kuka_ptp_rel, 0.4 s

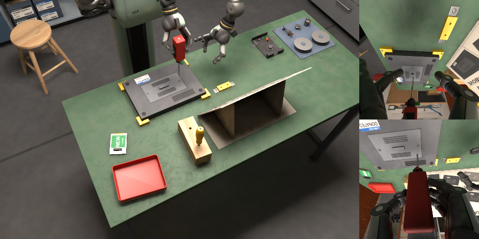R joints 147 7 -102 124 -70 16 117, 441 14 246, 54 -2 -84, 2 100 -1, 36, tips 0 -28 145, 23 25 146, 0 25 146, -23 23 146. L joints 106 61 -87 123 -73 23 -20, 460 164 153, 6 -45 -89, 100 2 6, 65, tips 0 42 141, 23 -103 129, 0 -41 142, -23 -103 129. Torso joints 653. Base. Camera 1273 -429 1183, -47 25 -85, 46 89 1

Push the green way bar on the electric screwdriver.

R: PTP_REL {A1 -0.50, A2 -0.80, A3 -0.48, A4 0.55, A5 0.52, A6 -1.05, A7 1.15}
R: GRIP(21.3)
L: PTP_REL {A1 3.90, A2 -1.95, A3 -4.93, A4 1.24, A5 -2.16, A6 0.82, A7 1.65}
L: GRIP(66.0)
SET_torso({t1 1.0})
